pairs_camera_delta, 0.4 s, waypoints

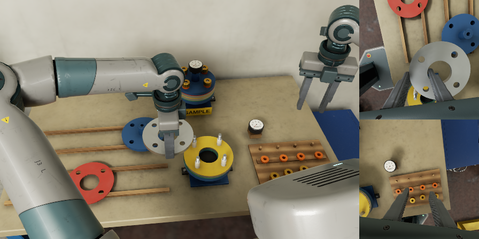R 381 -39 894, 1 69 73, 97 16 -17, 51. L -30 76 868, 0 69 72, -9 -72 69, 47. Camera 1688, -1 -69 -73

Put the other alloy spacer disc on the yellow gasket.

R: position x=+0 y=+0 z=+0 rotation rx=-0.2 ry=-0.4 rz=-0.3 | L: position x=+109 y=+15 z=-17 rotation rx=+0.2 ry=+0.3 rz=-0.2 grip=-18
